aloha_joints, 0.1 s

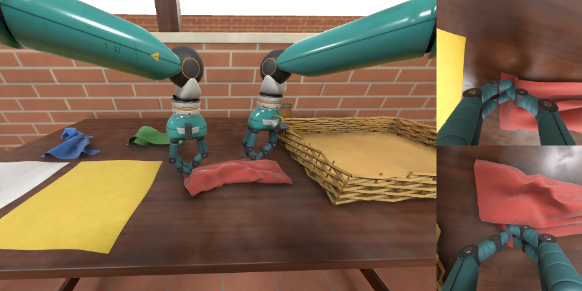R joints 84 34 -79 61 90 -75 -61, 567 -117 21, -2 6 -100, -25 97 6, 0, tips 0 -7 142, 12 6 144, -12 9 145. L joints 87 33 -86 74 -94 77 -15, 513 79 22, -1 6 -100, 26 -96 -6, 0, tips 0 4 142, 12 -3 143, -12 -5 144. Torso joints 478. Base. Head 0 29. Camera 200 0 259, 88 0 -48, 0 -100 0
[1.525, 0.572, -1.496, 1.299, -1.635, 1.337, -0.259, 0.00, 0.000, 0.004, 0.142, 0.012, -0.003, 0.143, -0.012, -0.005, 0.144, 1.461, 0.597, -1.386, 1.064, 1.565, -1.300, -1.072, 0.00, 0.000, -0.007, 0.142, 0.012, 0.006, 0.144, -0.012, 0.009, 0.145, 0.478, 0.000, 0.000, 0.000, 0.001, 0.500]

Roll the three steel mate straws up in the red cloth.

[1.538, 0.583, -1.488, 1.326, -1.625, 1.350, -0.258, 0.00, 0.000, -0.001, 0.139, 0.012, -0.001, 0.142, -0.012, -0.001, 0.142, 1.474, 0.612, -1.380, 1.096, 1.568, -1.321, -1.046, 0.00, 0.000, -0.002, 0.140, 0.012, 0.002, 0.143, -0.012, 0.002, 0.142, 0.479, 0.000, 0.000, 0.000, 0.001, 0.500]
